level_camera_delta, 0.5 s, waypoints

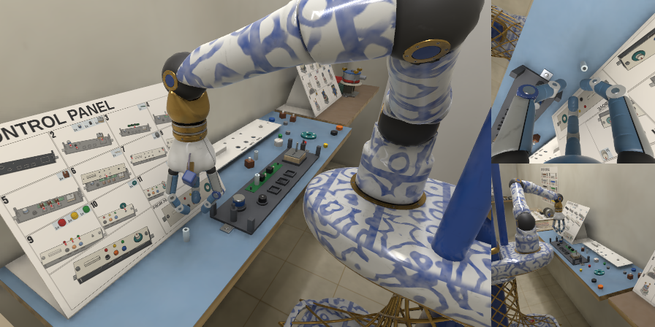R -89 358 486, 1 100 1, -92 1 39, 26, tips 0 -21 146, 18 10 146, -18 11 146. Base. Camera 433, 2 48 88, 100 -3 0

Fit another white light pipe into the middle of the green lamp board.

R482522476499505501499t500500500i500500500m500500500
